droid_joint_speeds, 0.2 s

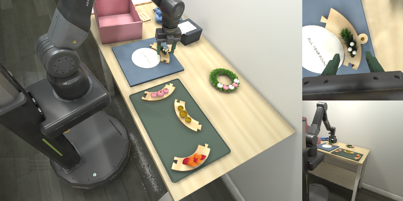R joints 4 40 94 0 46 -65, 519 -97 54, 0 0 -100, 87 -49 0, 62. Torso joints 460. Base. Camera -19 -568 665, 40 39 -83, 77 -64 6

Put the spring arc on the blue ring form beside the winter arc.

[0.24, -0.34, 0.13, 0.00, 0.20, 0.10, 0.44, 0.000, 0.000, 0.000, 0.00]
